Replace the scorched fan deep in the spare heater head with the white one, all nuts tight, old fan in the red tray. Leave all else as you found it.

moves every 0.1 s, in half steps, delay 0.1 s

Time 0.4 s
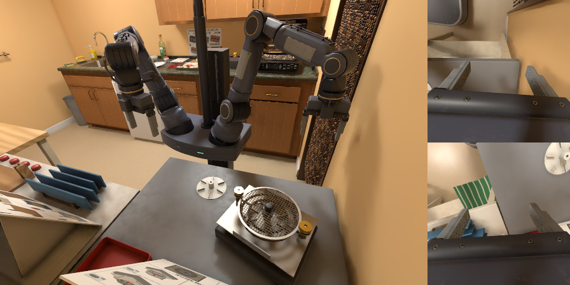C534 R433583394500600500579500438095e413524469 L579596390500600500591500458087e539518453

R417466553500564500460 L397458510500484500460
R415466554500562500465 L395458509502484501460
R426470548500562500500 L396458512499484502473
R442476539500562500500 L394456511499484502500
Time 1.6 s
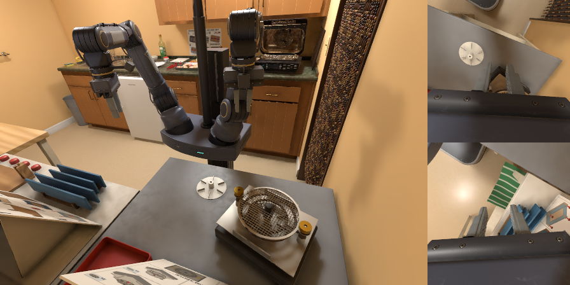C534 R409574409500600499517499402038e407519487 L514570395501600499600499493024e532517471

L397458510501484503500e512498455
L395458509501484503500e517500434
L404462508499484502500e539508403
L414464508499486502500e564526357
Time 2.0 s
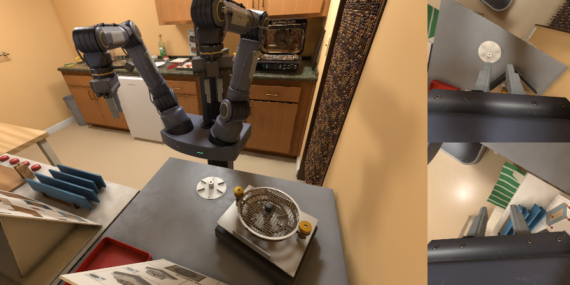C534 R409574409500600499517499402038e407519487 L492562397501600500600499504024e535517462

L423466507499488502500e552544325
L433472504501486503500e511542351
L439478506499486502500e476528400
L461486507500488500500e478512450
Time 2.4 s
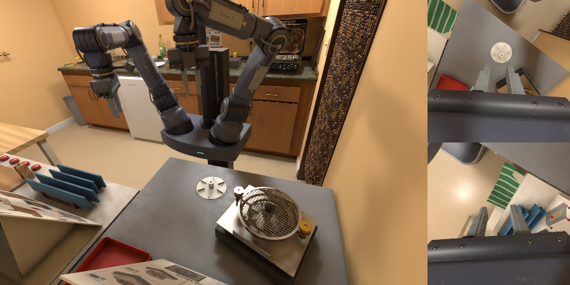C534 R409574408500600499518499402038e407519487 L477555397500600500599500514024e543524431

L485494505e490504481
Le499500497
hold
hold
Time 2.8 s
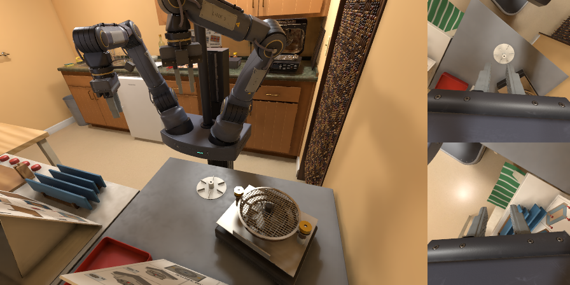C534 R409574409500600499517499402038e407519487 L474554398500600500598500518024e540525425

hold
L501498504
R501498503
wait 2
L501498503
R501492503e499494497 L501492503e501494498
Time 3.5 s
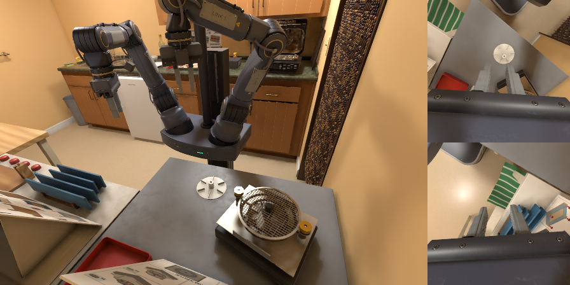C534 R409574409500600499517499402038e407519487 L474554398500600500598500518024e540525425

R501478504e499480497 L501478503e501480498
R499462504e501464498 L501462503e501464498
R499448502e501456498 L501448504e499456497
R501444503e501456496 L499444504e496456494
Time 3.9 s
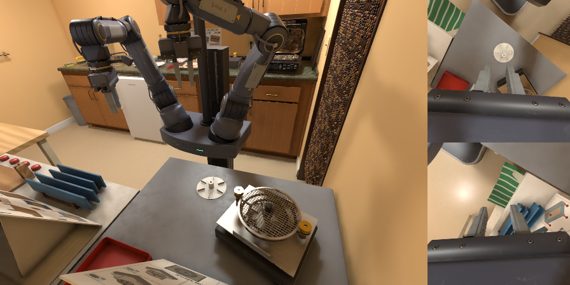C534 R409569409500600499517499402038e407515488 L474548398500600500598500518024e540521425

R501446503e501456496 L499446502e496458494
R501456503e501458498 L499456502e501458498
R501456503e499456497 L501456503e502456501
R499456502e499458497 L501456503e500456500
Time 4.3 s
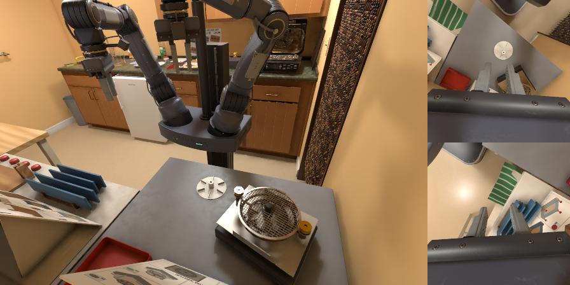C534 R409558409500600499517499402038e407506487 L474538398500600500598500518024e540512424

R499456502e501458498 L501456503e500458500
R501462503e501458498 L499460502e502458501
R501470503e501458498 L499470502e505458504
R499484504e499472497 L501484503e506472502
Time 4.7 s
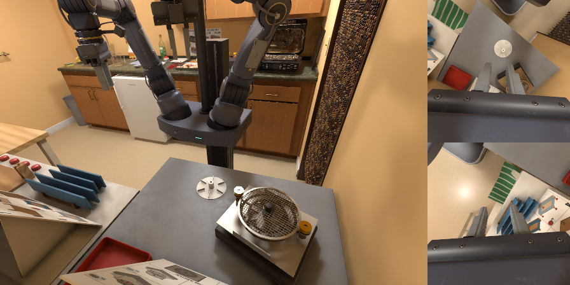C534 R409549409500600499518499402038e407497487 L474529398500600500598500518024e540503425

hold
R501498503
hold
hold
